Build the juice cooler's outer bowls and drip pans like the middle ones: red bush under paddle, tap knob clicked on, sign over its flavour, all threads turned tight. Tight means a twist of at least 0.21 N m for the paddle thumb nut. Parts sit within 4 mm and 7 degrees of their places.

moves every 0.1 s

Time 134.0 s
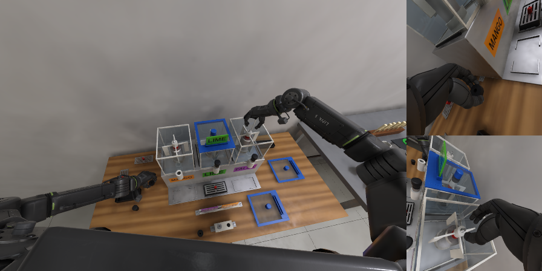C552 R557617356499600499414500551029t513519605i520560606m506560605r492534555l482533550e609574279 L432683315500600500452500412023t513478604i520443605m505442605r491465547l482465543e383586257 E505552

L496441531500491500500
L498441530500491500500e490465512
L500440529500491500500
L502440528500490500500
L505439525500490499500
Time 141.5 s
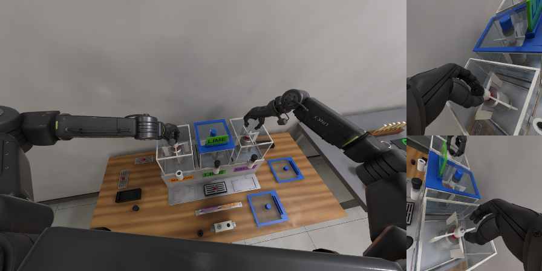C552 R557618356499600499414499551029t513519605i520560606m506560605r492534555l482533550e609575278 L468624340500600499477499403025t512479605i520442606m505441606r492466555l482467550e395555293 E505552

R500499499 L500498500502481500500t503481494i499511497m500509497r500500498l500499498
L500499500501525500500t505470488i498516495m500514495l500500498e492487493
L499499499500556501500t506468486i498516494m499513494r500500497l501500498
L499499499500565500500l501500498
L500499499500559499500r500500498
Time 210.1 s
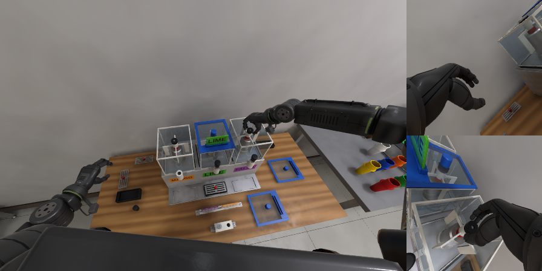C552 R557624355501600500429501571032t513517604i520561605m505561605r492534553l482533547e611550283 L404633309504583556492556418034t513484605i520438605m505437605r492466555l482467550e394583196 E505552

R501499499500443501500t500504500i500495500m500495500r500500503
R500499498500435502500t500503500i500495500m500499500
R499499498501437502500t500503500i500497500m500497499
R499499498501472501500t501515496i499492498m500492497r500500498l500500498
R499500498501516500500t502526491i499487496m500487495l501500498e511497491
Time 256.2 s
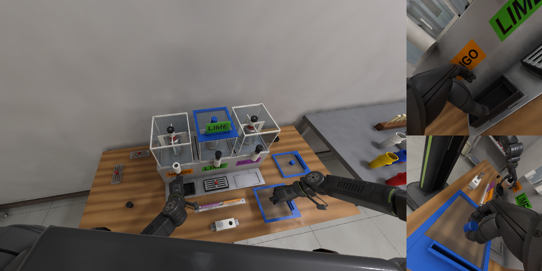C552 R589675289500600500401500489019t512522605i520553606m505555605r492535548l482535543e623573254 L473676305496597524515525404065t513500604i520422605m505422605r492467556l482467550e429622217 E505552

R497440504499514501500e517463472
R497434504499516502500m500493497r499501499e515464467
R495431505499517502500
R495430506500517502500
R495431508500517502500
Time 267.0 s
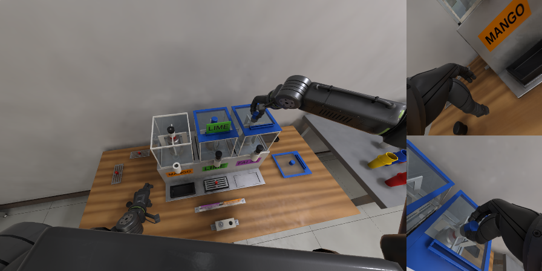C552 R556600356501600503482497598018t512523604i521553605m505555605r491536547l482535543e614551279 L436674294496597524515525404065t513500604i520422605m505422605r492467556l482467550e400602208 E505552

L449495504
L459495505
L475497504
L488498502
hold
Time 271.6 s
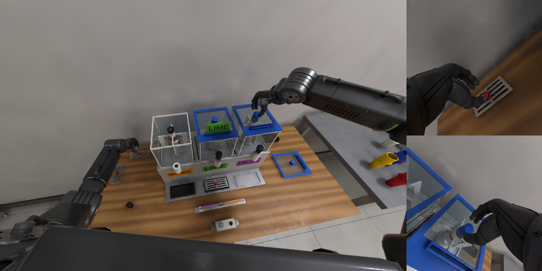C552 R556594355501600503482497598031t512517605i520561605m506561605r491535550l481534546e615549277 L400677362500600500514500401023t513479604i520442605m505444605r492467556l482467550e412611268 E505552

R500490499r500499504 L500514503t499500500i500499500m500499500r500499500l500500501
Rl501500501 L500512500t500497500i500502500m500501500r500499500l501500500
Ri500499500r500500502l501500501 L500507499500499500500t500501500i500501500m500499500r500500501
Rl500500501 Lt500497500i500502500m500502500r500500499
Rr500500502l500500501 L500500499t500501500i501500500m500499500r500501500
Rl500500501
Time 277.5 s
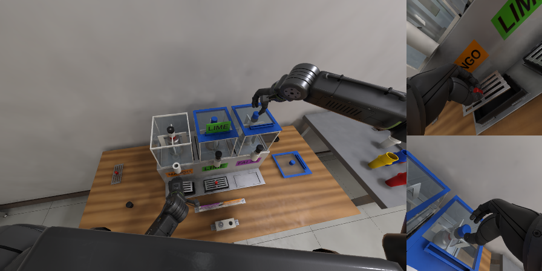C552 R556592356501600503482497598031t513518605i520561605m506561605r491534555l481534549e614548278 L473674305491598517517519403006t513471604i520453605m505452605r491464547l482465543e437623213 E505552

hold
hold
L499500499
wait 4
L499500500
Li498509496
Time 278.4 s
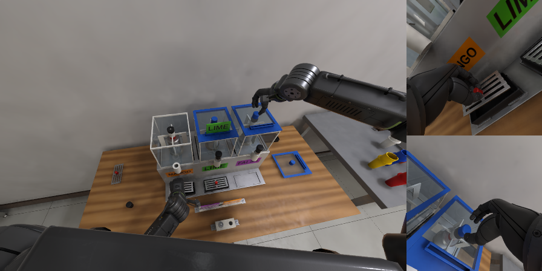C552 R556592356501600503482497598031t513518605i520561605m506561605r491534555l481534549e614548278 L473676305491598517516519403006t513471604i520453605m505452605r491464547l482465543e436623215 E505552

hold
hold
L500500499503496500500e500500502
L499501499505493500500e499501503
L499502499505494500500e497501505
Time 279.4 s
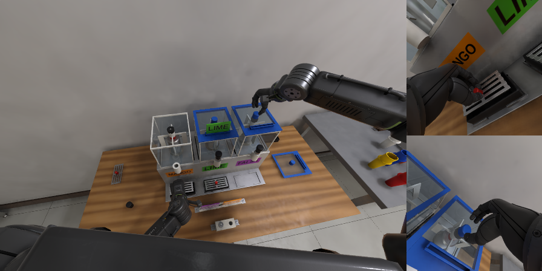C552 R556592356501600503482497598031t513518605i520561605m506561605r491534555l481534549e614548278 L473679305490597522523523405006t513471604i520454605m505452605r491464547l482465543e433623218 E505552

L501500493
L501500492
L502500495
L502499498
L503500500499500499500
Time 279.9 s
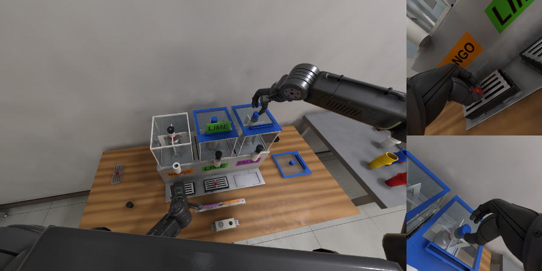C552 R556592356501600503482497598031t513518605i520561605m506561605r491534555l481534549e614548278 L474679303490597522523523405006t513471604i520454605m505452605r491464547l482465543e434623217 E505552

L503501501498500497500
L501503501495500495500
L499504502492500494500e500501505
L498504502490500495500e501502507
L498504503489500497500e502503509
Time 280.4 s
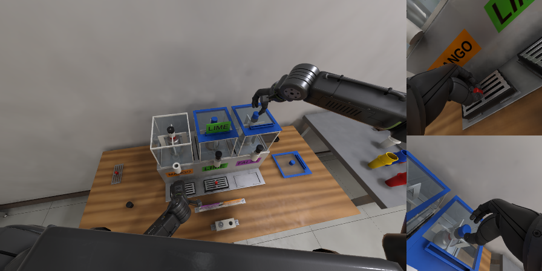C552 R556593356501600503482497598031t513518605i520561605m506561605r491534555l481534549e614548278 L475681304496599513524514404006t513471604i520454605m505452605r491464547l482465543e434624219 E505552

L499503503491500498500
L498501504494500499500
hold
hold
hold
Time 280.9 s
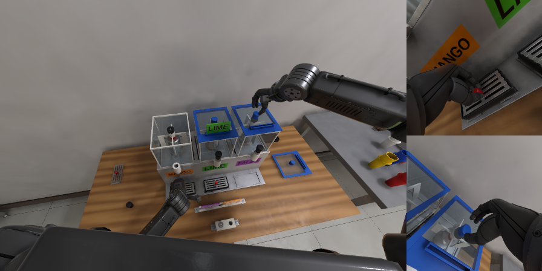C552 R556592356501600503482497598031t513518605i520561605m506561605r491534555l481534549e614548278 L474682305498600505524505403006t513471604i520454605m505452605r491464547l482465543e434624221 E505552

R493491494t500503500i500498500m500497500l501499501 Lt502490497i498506498m499504498
R486482490500500501500t500505500i500496500m500495500 Lt501496499i499502499m500502499
R476473485499501502500t500501500i500501500m500499500e495487505 L500498500t500501500i500499500m500499500
R467468482499501502500t500505499i500498500m500498499r500500499l500500499e491483509 L499497499t500501500
R458466480499501503500t500501500m500499500r501500500l501500500e484481515 L499494499t500502500i500499500m500498500
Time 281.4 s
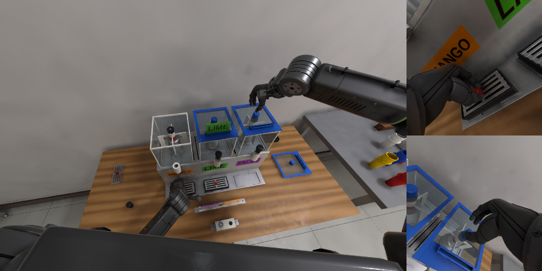C552 R549585352499600502483498598025t513521604i520559605m506558605r491534555l482533550e613544279 L474681305498600505524505403009t513473605i520452605m505451605r491464547l482465543e434625221 E505552

R450467480499501503500t500503500i500498500m500498500e479479519 L499491499t500502500i500498500m500498500
R444471482499501504500t501508498i500497499m500496499r500500498l500500499e473471521 L498486499t500503500i500497500m500497500
R441477484499501503500t500499500i500499500m500500501r499500500l499500500e468463521 L496482497t500501500
R439485485499501503500m500501500e463465522 L488480493i500497500m500498500r500500503l501502502
R438493485499501503500t499496501r500500501l500500501e457468522 L480479488i500497500r500501503l500501502
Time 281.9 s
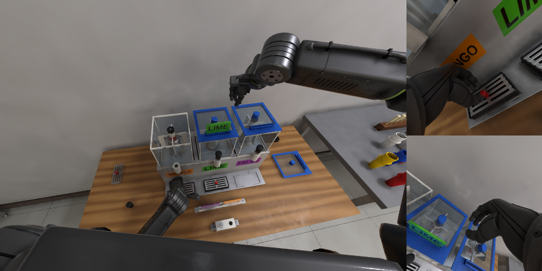C552 R526574344495600501484498599019t513524604i520556605m506556605r491534555l482533550e601532288 L473675304498600505524505403015t513476605i520449605m505448605r491464548l482465543e432624220 E505552

R438503484499501504500e457479522 L468481482m500499500r500502506l500502504
R439510482499501504500e456489522 L459482479r500500503l500501503
R443516477500502504500e458491519 L452481479r500500503
R449520472500502504500e460490515 L449478483l501500501
R460522463500502505500e468493511 L452476491r500500502l501500501
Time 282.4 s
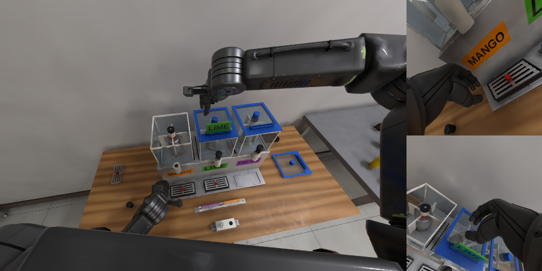C552 R501578336489599500487498599021t512523604i520556605m506556605r492534555l482533550e583524297 L456667297498600505524505403016t513476605i520446605m505447605r492466553l482467548e417615211 E505552

R470523456499501505500e475492506 L459475500l500500501
R485523449499501504500e484491502 L470476508l500500501
R498524445499501504500e489486497 L480478512r500500501l500500501
R510527445499501503500e495488497 L490485509l500500501
R517531447499501503500e495490497 L496492505r500501501
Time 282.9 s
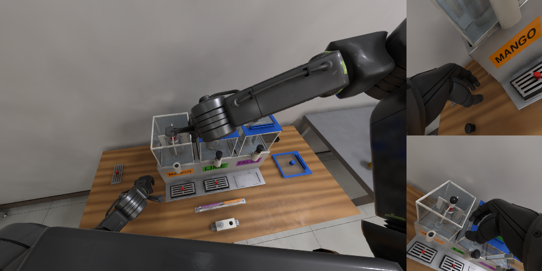C552 R494589315483599500489498599021t512523604i520556605m506556605r492534555l482533550e575520298 L443657299498600505524505403016t513476605i520446605m505447605r492466555l482467549e405608213 E505552

R520538454499501502500e492499502
R519545460e492514510 Ll501500501
R517552468499501501500e490532516
R515557474499500501500e489545518
R513560479e493556518
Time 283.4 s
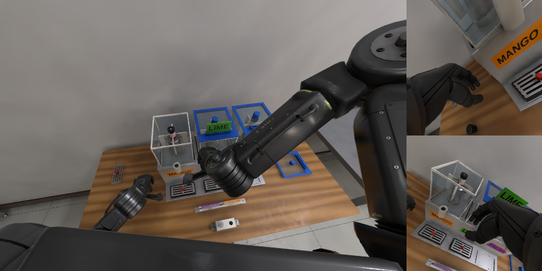C552 R501609299481598500490499600021t512523604i520556605m506556605r492534555l482533550e571528302 L443657300498600505524505403016t513476605i520446605m505447605r492466556l482467550e405608214 E505552

R511562481
R510563482
R511564483500501500500
R511563483500501501500e493557501
R511563483e492552498
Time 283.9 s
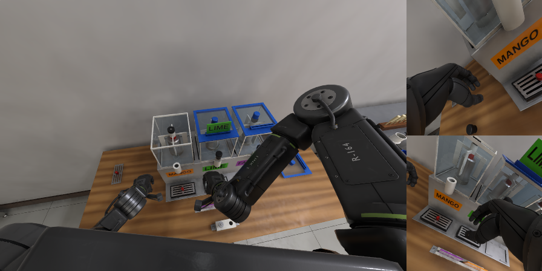C552 R505637292480598499491499600021t512523604i520556605m506556605r492534555l482533550e568555306 L443657300498600505524505403016t513476605i520446605m505447605r492466556l482467550e405608214 E505552

R510561484e496553493
R509558485e509558486
R508553488e521559479
R507547490e525554475
R506538493e522543476
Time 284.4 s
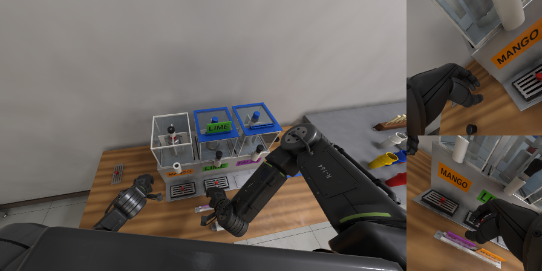C552 R509662286480598499491499600021t512523604i520556605m506556605r492534555l482533550e572579300 L443657300498600505524505403016t513476605i520446605m505447605r492466556l482467550e405608214 E505552

R504530496e518532479
R502522498e513523484
R501516499e509516488
R500510499500500501500
hold
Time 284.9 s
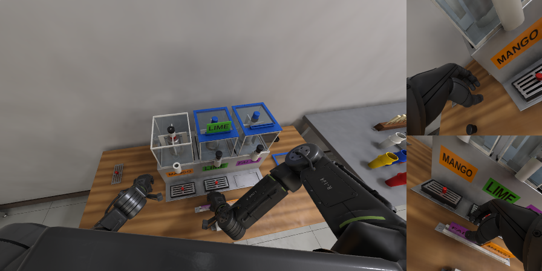C552 R510672285480598499491499600021t512523604i520556605m506556605r492534555l482533550e577590293 L443657300498600505524505403016t513476605i520446605m505447605r492466556l482467550e404608214 E505552

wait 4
R501499500
hold
R502500500
hold
R501500499
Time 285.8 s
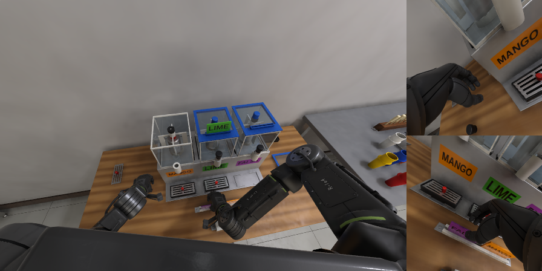C552 R510672285479598499491499600021t512523604i520556605m506556605r492534555l482533550e578590293 L443657300498600505524505403016t513476605i520446605m505447605r492466556l482467550e404608214 E505552

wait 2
R501504499
R502509499e504509492
R502515499e507515486
R501519499t500503500i500498500m500498500e509519482
R501517499t500505500i500496500m500496500e507517484
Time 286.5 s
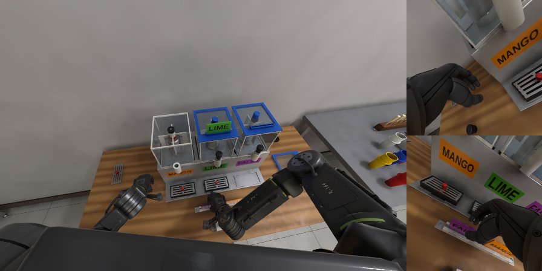C552 R510677285479598499491499600020t512523604i520556605m506556605r492534555l482533550e579594289 L443657300498600505524505403016t513476605i520446605m505447605r492466556l482467550e404608214 E505552

R501512499t500505500i500496500e506513488 L501500498
Rt500504500i500496500m500496500e504507493
R500502499t500504500i500495500m500496500
R501500500500501500500t500504500i500495500m500496500
Rt500504500i500495500m500496500e504503495
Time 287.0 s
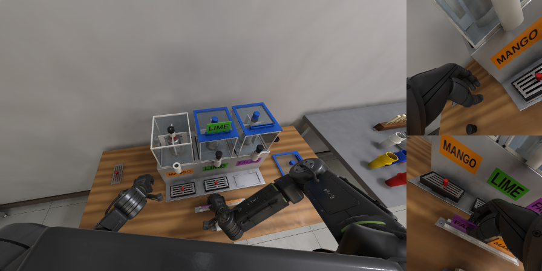C552 R510680285479598499491499600006t513530604i520549605m506549605r492534555l482533550e581597286 L443657300498600505524505403016t513476605i520446605m505447605r492466556l482467550e405608214 E505552

Rt500504500i500495500m500496500e506505492
Rt500504500i500495500m500496500
Rt500501500i500497500m499500500
R500500499t501508497i499497498m499498498r500500499l501500499
Rt502516493i498494496m499494496r500500497l501500498
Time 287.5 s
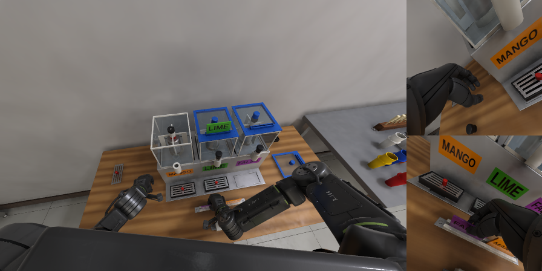C552 R510680286479598499491500600001t513532605i520545606m505547605r492534555l482533550e583599284 L443657300498600505524505403016t513476605i520446605m505447605r492466556l482467550e404608214 E505552

Rt502520491i498492496m500492496
Rt502518492i498491496l501500498
Rr500500498l500500498e503502497
R500495499r500500498
R501490499r500500498l500500498e509501494
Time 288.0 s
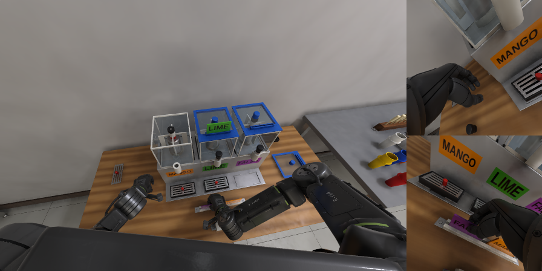C552 R510680286479598499491500600000t513534604i520545605m506547605r492534551l482533547e583599283 L443657300498600505524505403016t513476605i520446605m505447605r492466556l482467550e405608214 E505552

R501483500e512499493
R501477501r500500498l500501498e516499491
R502469504e520497490
R502461508e522495490
R504453513501500499500i497490496r500501498l500501499
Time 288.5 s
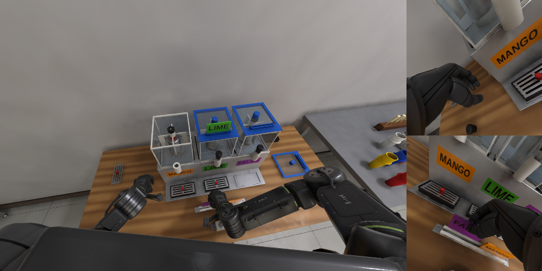C552 R511669287479598498491500600000t513534604i520545605m506547605r492534549l482534544e590598280 L443657300498600505524505403016t513476605i520446605m505447605r492466556l482467550e405608214 E505552

R505447517
R506441521501499498500e514470514
R507439522e513464516
R507437522e508449526
R507437522500500498500m499492496r499501499l500501499e504439530
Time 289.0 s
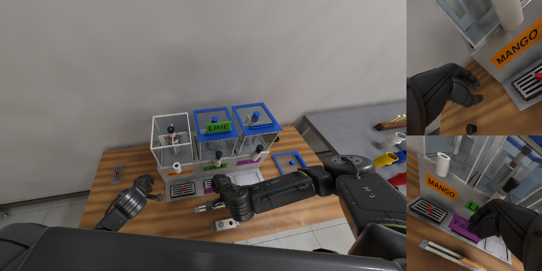C552 R513644296481598499491499600000t513534604i519545605m506546605r492535548l482535544e597585285 L443657300498600505524505403016t513476605i520446605m505447605r492466556l482467550e404608214 E505552

R508437522e499426531
R509438523500500498500e499418524
R510438524500500498500e501413515 L500499499
R511439525500500498500e503413503
R513440526500500497500e507421492
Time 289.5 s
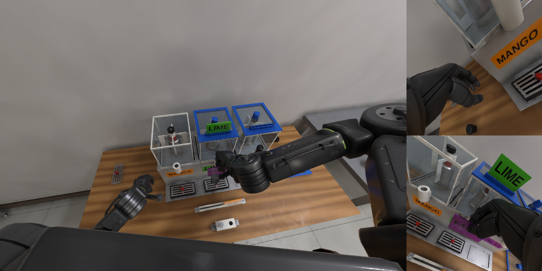C552 R517617306484599499490499600000t513534604i519545605m506546604r491535547l481536543e598550294 L443657300498600505524505403016t513476605i520446605m505447605r492466556l482467550e405608213 E505552

R516441527500500497500e513435481
R519443529501500497500e519449474
R522445531501500497500
R526448532501500497500
R531453533500500497500e523485471
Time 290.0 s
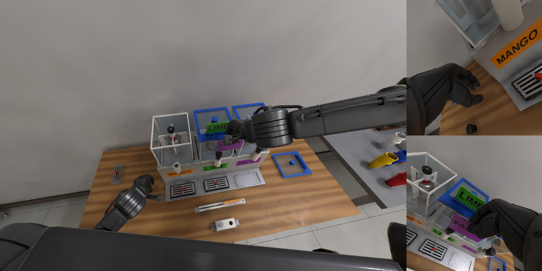C552 R526593320488599500490499600000t513534604i519545605m506546605r491535547l481536543e605528283 L443657300498600505524505403016t513476605i520446605m505447605r492466556l482467550e404608213 E505552

R536459533500500497500
R542466533501500496500
R547474531501499495500
R550482530501499495500
R549492526501500496500
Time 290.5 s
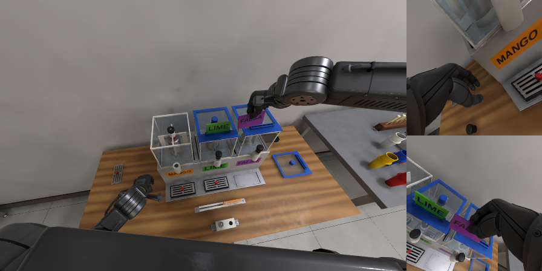C552 R544579334494600500489499599000t513534604i519545605m506546605r491535547l481536543e615527272 L443657300498600505524505403016t513476605i520446605m505447605r492466556l482467550e404608213 E505552

R545501522501500496500e513507484
R535509515
R525512510501500497500
R513514505
R506513502
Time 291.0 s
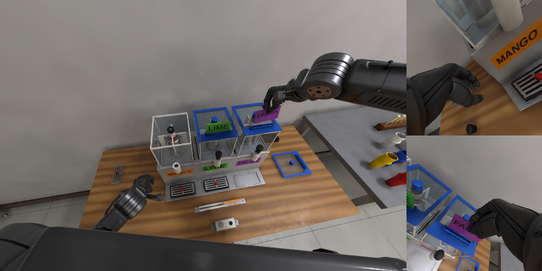C552 R559582341498600501489499599000t513534604i519545605m506546605r491535547l481536543e619531267 L442657300498600505524505403016t513476605i520446605m505447605r492466556l482467550e404608213 E505552

R501509500t502516493r500501500
hold
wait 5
R499499499
hold
hold
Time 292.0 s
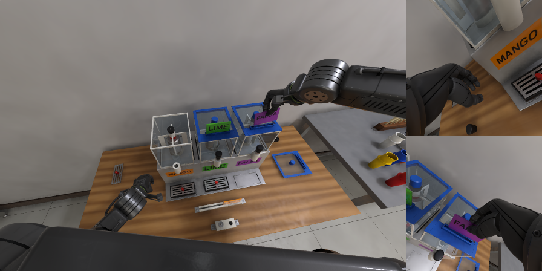C552 R559584341498600501489499599000t513534604i519545605m506546604r491536547l481536543e619532267 L443657300498600505524505403016t513476605i520446605m505447605r492466556l482467550e404608213 E505552

R500500498503500500500
R500501498505499501500
R500503498
R500504498
R500504499501500500500
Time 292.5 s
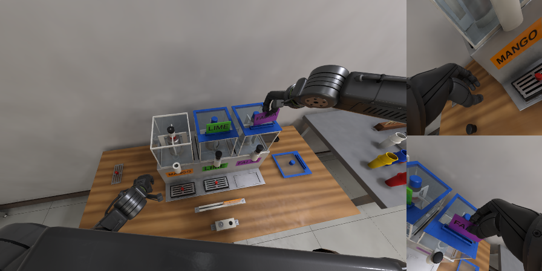C552 R559585341497600506489494599000t513534604i519545605m506546604r491536547l481536543e620533266 L442657300498600505524505403016t513476605i520446605m505447605r492466556l482467550e404608214 E505552

R499504499
R499503498
R499503497
R500503496
R499503497
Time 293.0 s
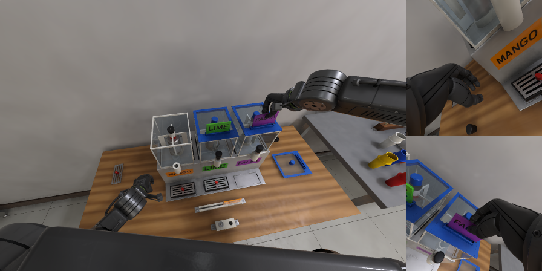C552 R559587341497600506489494599000t513534604i519545605m506546605r491536547l481536543e620534266 L443657300498600505524505403016t513476605i520446605m505447605r492466556l482467550e404608213 E505552

hold
hold
hold
R500499498
hold
hold
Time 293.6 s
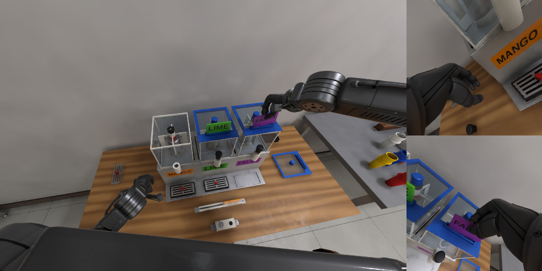C552 R559587341498600506489494599000t513534604i519545605m506546604r491536547l481536543e620534266 L443657300498600505524505403016t513476605i520446605m505447605r492466556l482467550e404608213 E505552

R498501499500500502500
R497502499500500503500
R498504499499500506500t501516493i499491496
R500504499499500507500
R503505499499500509500
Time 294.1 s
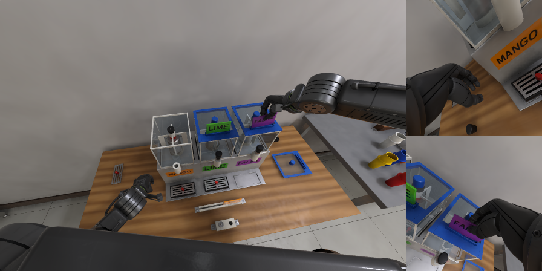C552 R558589341492600505489494599000t512534604i520545605m506546604r491536547l481536543e621536265 L443657300498600505524505403016t513476605i520446605m505447605r492466556l482467550e404608213 E505552

R505505499499500509500
R506505500499500509500
R505504500498500508500
hold
R501500499
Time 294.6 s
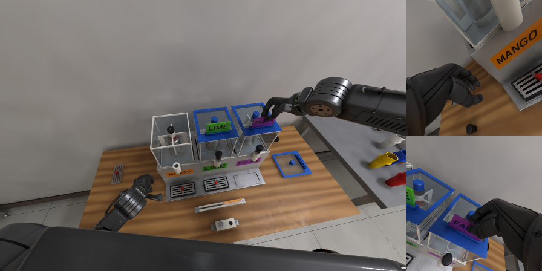C552 R560591341480598503490495599000t512534604i520545605m506546604r491536547l481536543e623539262 L442657300498600505524505403016t513476605i520446605m505447605r492466556l482467550e404608213 E505552

R500500498
hold
hold
hold
R500499499t501512495i498494498m499494497 L491495501503502500500
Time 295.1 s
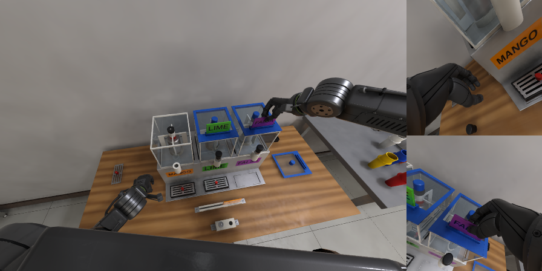C552 R560591341479598503490495599000t512534604i520545605m506546604r491536547l481536543e623539262 L443657300498600505524505403016t513476605i520446605m505447605r492466556l482467550e404608213 E505552

R499498499t500504499i499498499m500498499 L482489502507504501500
R499497499t500499500i500501500m500501500 L471483503511507502500
Rt500499500m500501500 L463479504515508503500
R499495499t500499500i500502500m500502500 L457475505517510503500
R500491499t500498500i500502500m500502500 L454472506519511502500
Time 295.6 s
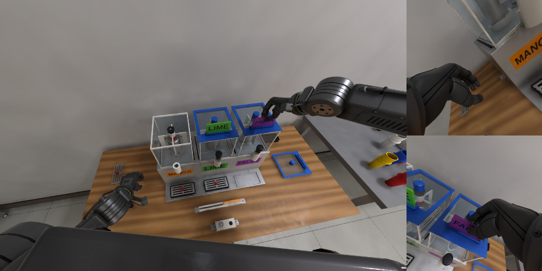C552 R560590341479598503490495599003t512532604i520547605m506548605r491536547l481536543e623539262 L430650302496598521514522403016t513475605i520446605m505447605r492466556l482467550e395596208 E505552

R500483499t500496500i500504500m500504500 L452471506520511502500
R500475499i500504500m500502500r500500501l500500501 L451472507520511501500
R500467499m500502500r500499504l500499502e499488497 L453474506519510501500
R500463499t500498500r500497504l501498505e499485496 L456476505518510500500
R500464499i500501500r500498505l500499503e498486497 L462479504515508500500
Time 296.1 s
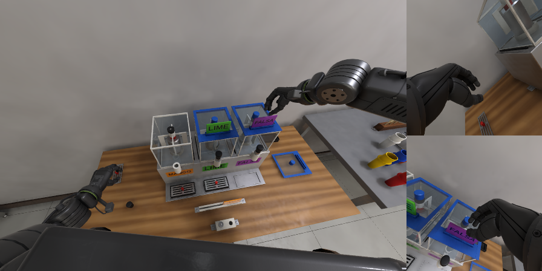C552 R560579341479598503490495599011t512528604i520551605m506552605r491535550l482534545e623535261 L411638307501588548498548412016t513475605i520446605m505447605r492466556l482467550e393583198 E505552

R500468498r500500503l501499504e498489498 L469483503512506500500
R500479499r500500503l501499503e499494499 L480489502508503500500
Re499496500
Rr500500502
Rl500500501 L500500499
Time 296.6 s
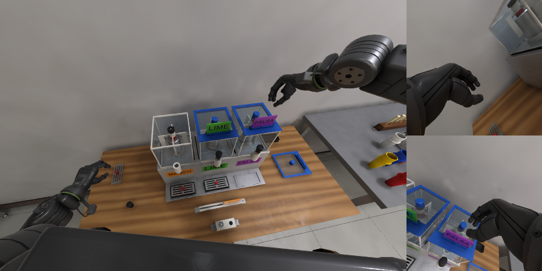C552 R560571341480598503490495599012t512527604i520552605m506552605r491534555l482533549e623532261 L402633308504582557494557418016t513475605i520446605m505447605r492466556l482467550e395584195 E505552

hold
R500499498
hold
hold
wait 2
B500498503
